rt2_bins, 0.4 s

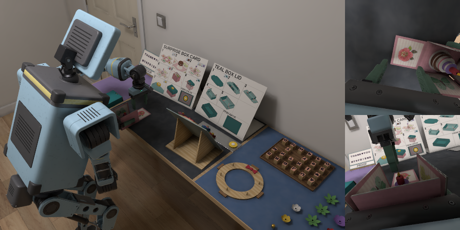R 404 52 839, 100 -2 -9, -2 -100 -1, 96. L 506 71 855, -6 1 -100, -100 1 6, 70. Base. Camera -290 -1166 1917, 51 60 -62, 75 -66 -3

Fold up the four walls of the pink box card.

0 128 128 128 128 128 128 33 129 127 101 128 128 126 93 128 128 128
